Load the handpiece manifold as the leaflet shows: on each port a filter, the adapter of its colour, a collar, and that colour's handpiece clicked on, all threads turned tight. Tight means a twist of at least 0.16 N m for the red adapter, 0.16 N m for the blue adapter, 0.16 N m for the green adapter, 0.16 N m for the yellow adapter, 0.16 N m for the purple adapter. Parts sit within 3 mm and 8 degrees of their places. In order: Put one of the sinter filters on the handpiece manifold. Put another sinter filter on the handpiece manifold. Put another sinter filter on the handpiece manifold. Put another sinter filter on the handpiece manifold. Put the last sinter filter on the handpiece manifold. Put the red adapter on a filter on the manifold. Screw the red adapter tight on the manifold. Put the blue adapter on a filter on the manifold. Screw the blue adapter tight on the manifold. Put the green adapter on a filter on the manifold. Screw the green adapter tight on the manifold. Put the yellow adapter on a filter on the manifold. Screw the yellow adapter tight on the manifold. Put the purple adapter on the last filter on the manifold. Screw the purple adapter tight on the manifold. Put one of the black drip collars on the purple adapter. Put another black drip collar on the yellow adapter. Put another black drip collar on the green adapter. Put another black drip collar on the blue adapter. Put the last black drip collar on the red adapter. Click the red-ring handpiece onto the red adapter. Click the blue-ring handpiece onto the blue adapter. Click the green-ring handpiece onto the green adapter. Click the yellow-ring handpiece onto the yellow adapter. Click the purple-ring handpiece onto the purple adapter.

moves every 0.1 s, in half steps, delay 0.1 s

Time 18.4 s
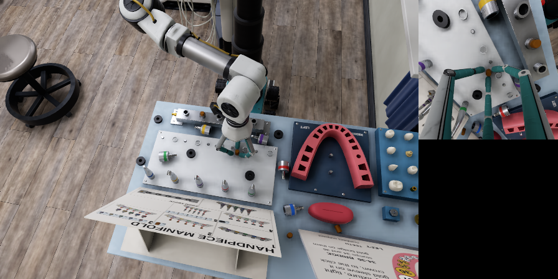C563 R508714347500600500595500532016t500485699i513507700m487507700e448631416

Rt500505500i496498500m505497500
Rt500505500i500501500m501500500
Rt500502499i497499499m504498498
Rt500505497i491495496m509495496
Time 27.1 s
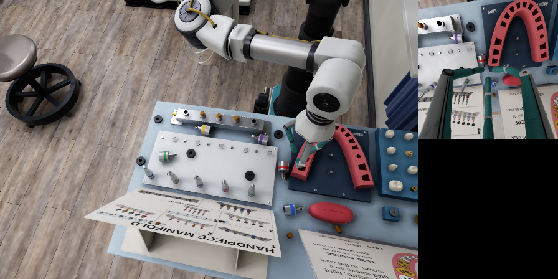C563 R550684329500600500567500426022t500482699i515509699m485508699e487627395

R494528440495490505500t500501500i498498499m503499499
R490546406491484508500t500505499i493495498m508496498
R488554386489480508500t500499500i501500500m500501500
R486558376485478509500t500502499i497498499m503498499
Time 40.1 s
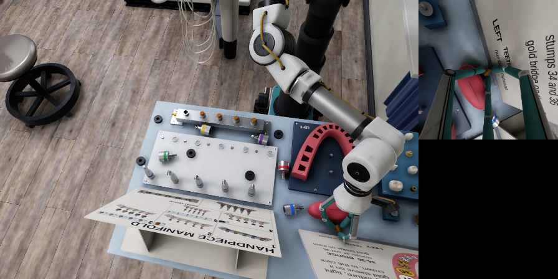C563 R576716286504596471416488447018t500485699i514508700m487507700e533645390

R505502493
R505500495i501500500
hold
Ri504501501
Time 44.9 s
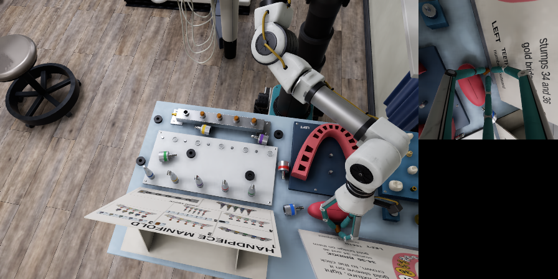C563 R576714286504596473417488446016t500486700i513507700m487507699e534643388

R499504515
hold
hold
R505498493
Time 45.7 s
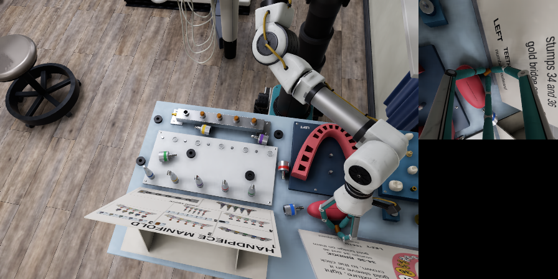C563 R576716286504596474417488445016t500486700i513507700m487507699e535644389

R502508502
R502506502
hold
Ri502502501
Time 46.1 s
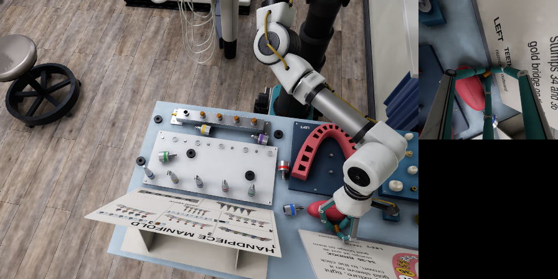C563 R576717285504596473417488445015t500486700i511506699m487508699e536644388

hold
Ri503503501
hold
Rt500499500
Ri504504501
hold
Rt500504500i499500501m503498500
R502500502i498499501
R502498502t500504500i497499501m499500500
Rt500503498i496498498m505497498
Rt500505498i494497497m508495497
Rt500504498i495497497m508495497
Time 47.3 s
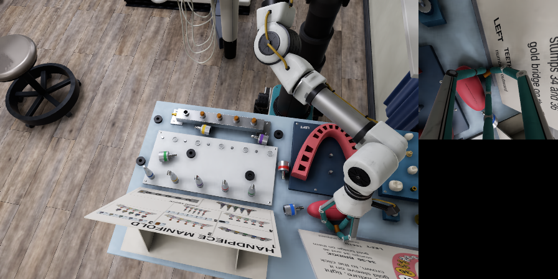C563 R576717285504596473417488445013t500488700i510506700m487508699e536644388

Ri496498499m506496498
hold
hold
R501486504
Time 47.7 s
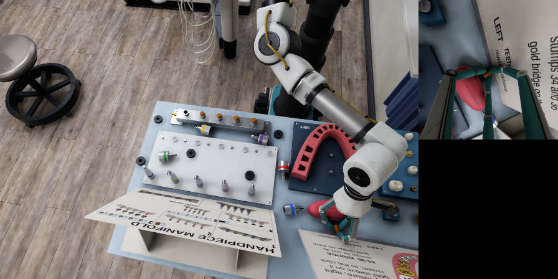C563 R576718285504596474417488445012t500488699i510505699m489507699e536644388

R501476506
R501466506
R501466506
R501474504
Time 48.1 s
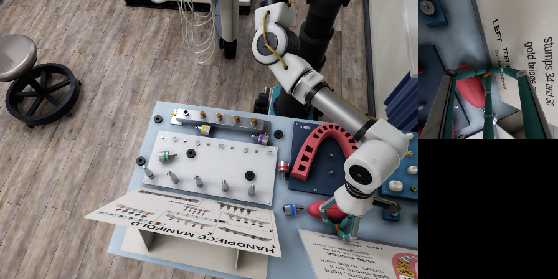C563 R576715286504596473417488445012t500488699i510505699m489507699e535644388

hold
hold
hold
hold
hold
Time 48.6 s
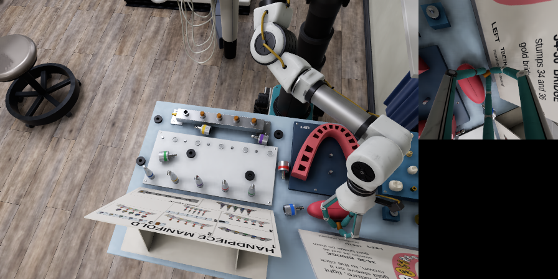C563 R576712286504596474417488445012t500488699i510505699m489507699e534643388

Rt500504499i495498498m506495498
hold
hold
R503488504
R499478506
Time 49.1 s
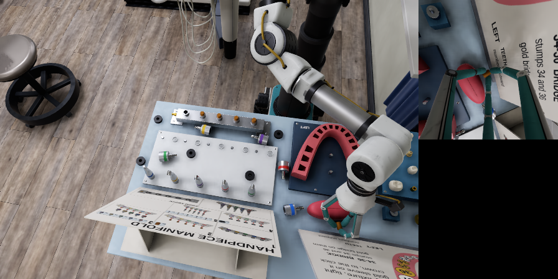C563 R576712286504596474417488445011t500488699i509505699m488507699e534643388

R483460516500496500500
R461444528500490500500e436502508
R432428546502482500500e403504517
R408414559502478502500e383502527
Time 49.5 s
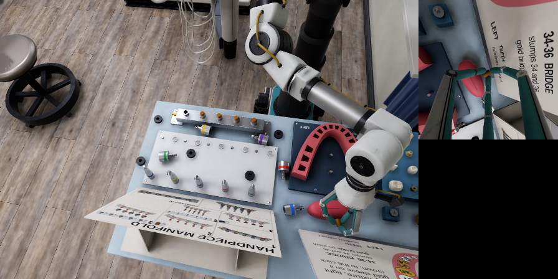C563 R573706288504596473418488443011t500488699i509505699m488507699e528644389

R391410570502474502500t500505499i495497498m508495497e376500534
R384414574502472502500t500506499i494496498m509495497e376494542
R377434579504470501500e376494553
R371454582504468499500t500506498e378494564
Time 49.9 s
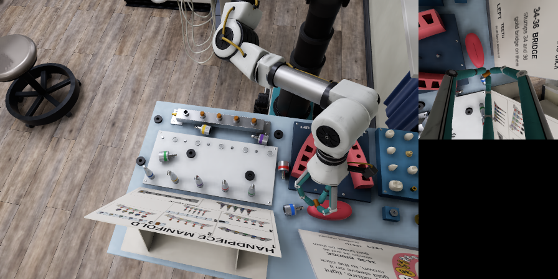C563 R555691299507596474428487432011t500488699i509505699m489507699e507645395

R368476585504466499500i493497498m508494497e378496577
R366490585502466500500e383494588
R366506585502466502500e390492595
R368520585502468500500e397488601
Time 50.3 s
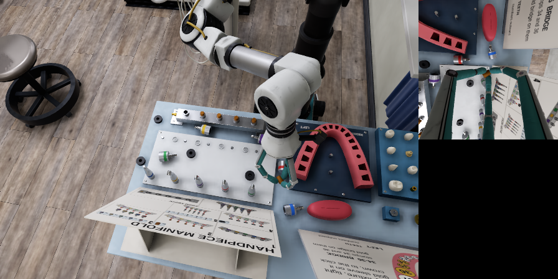C563 R535686312512597477441488420011t500488699i509505699m489507699e485644409

R373542580502470500500
R378562575500470500500t500505499i494497498
R385580571500472500500t500504499i496498498m506495498
R393588568500474500500
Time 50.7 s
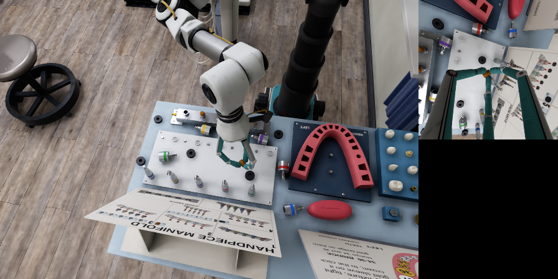C563 R512691327516597480457488410011t500488699i509505699m489507699e468643427

R415588555500478500500
R440582538500484500500
R473568517500490500500
R495552505
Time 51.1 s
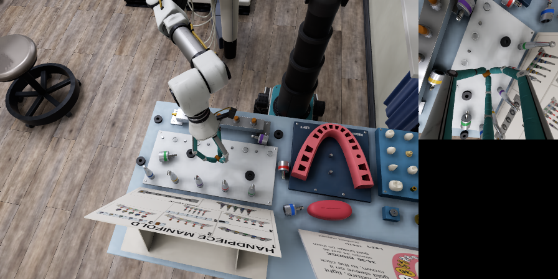C563 R494706338520596482472488405011t500488700i509505698m489507699e461643441

R506528499
hold
hold
R502498502
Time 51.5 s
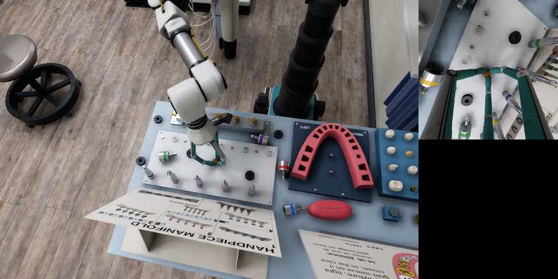C563 R492715339520596483474489404011t500488700i509505698m489507699e462645442

R502498502498500500500i497498499
hold
hold
Rt500503499i497498499m505496498
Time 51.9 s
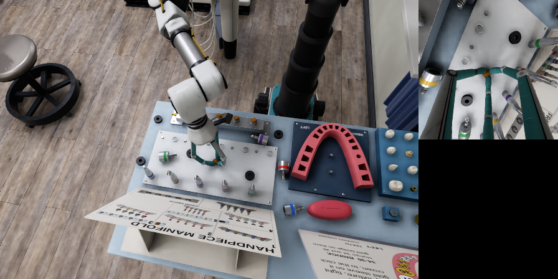C563 R492715339520596483474488404011t500488700i509505699m489507699e462645442

R502498502500498500500t500501500i499499500m502499500
Rt500499500i501500500m499500500
R502496500500498502500t500499500i501501500m499501500
R506490497508498509500t500498500i502501500m498501500
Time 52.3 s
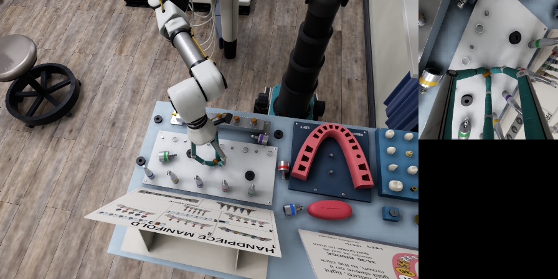C563 R492715339520596482475488404013t500487700i510505699m488508700e462645442

R513486491516498519500t500498500i502502500m498501500
R518484486524496530500t500495500i504503500m496502500
R521488484527494535500i504503500m497501500
R514490487521494526500
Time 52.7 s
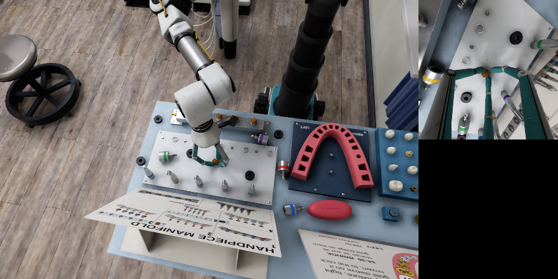C563 R493714338512599490477493403019t500484700i513507699m485509700e465645435

Ri502501501
hold
R501498504
hold
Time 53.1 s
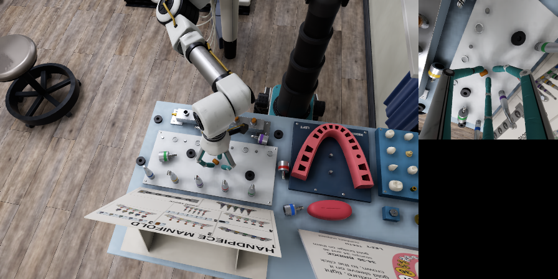C563 R493713337500600500480500402025t500481700i516510700m484510700e470644426

hold
hold
R505506503
R505514503
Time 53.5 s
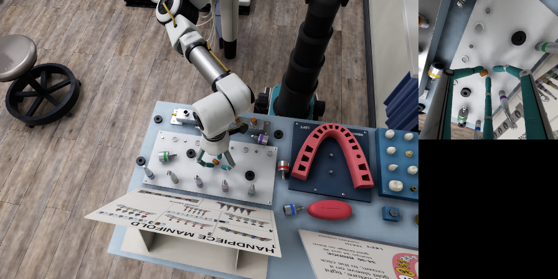C563 R493714337500600500480500402025t500481700i516510700m484510700e470644426

R503514504
hold
hold
hold
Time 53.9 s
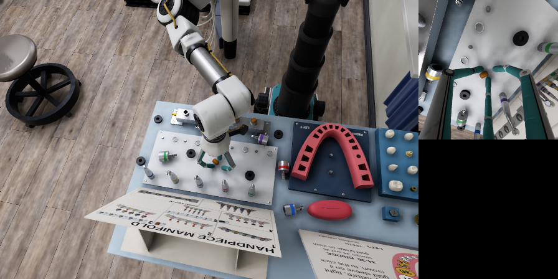C563 R493716337500600500480500402025t500481700i516510700m484510700e470645426

Rt500506500i495497500m505497500
hold
Rt500506500i495497500m505497500
Rt500506500i495497500m505497500
Rt500501499i495497499m501499499
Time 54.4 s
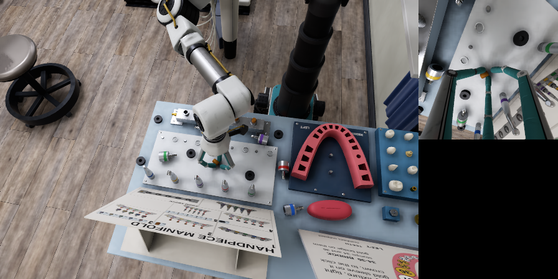C563 R493716337500600500480500402014t500487700i511507700m488507700e470645426

Ri495497499
Ri495497500
hold
Ri496498500m500499500
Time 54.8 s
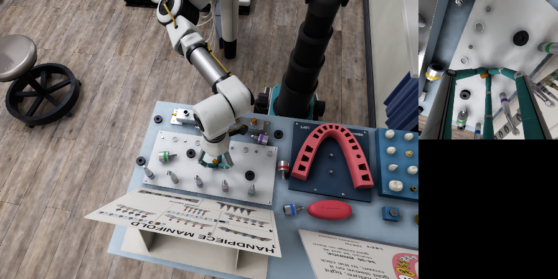C563 R493716337500600500480500402009t500486699i505503700m488508700e470645426

Rt500504499i497498498m505496498
Rt500505498i496498497m507496497
Rt500505499i497498498m507496498
hold
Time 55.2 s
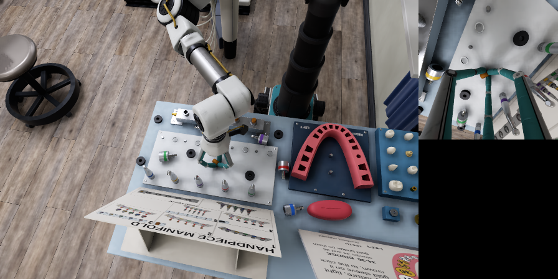C563 R493716337500600500480500402007t500487699i503502699m489507699e470645426

Rm505496499
hold
hold
R502484502m505495498
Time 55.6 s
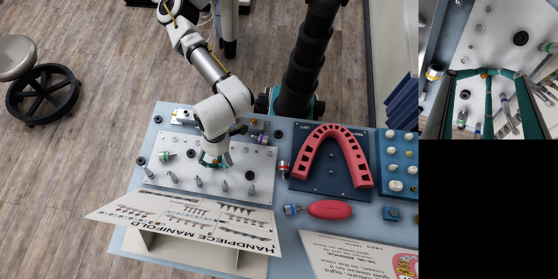C563 R493716337500600500480500402007t500488699i503502699m489508700e470645426

R501472506498498498500
R488464525488500488500t500505498m506495497
R471464548477500474500
R453468574464502460500
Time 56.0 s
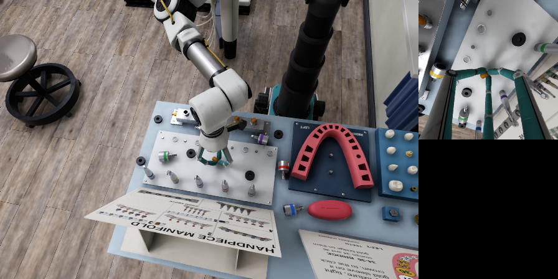C563 R493712339504600496481497402006t500488699i503502699m489507699e468644429

R444472588454502450500
R441476597450502444500e415410710
R441476595448500443500
R447476586453500448500
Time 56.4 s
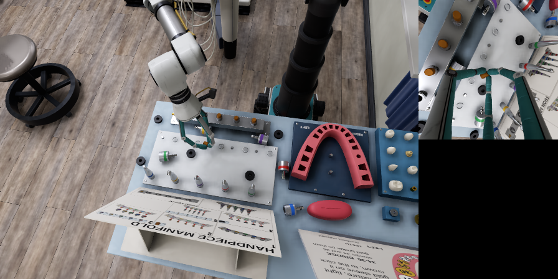C563 R485707353533590471476478406006t500488699i503502699m489508699e453636461

R451480575456502452500
R454484568459502455500
R454486568459502457500
R454486568459502455500
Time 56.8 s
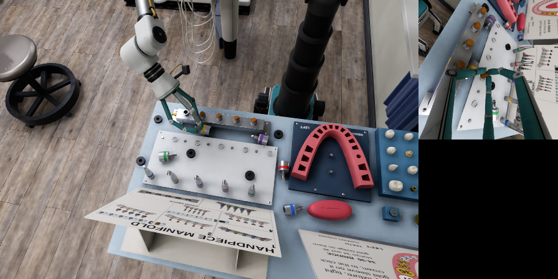C563 R478703365556566449466462414006t500488699i503502699m489508699e446616483

R455484572456500452500e548600568
R452486579453500448500e581664570
R456504580458500451500e596680544
R470524567466500460500e589658505
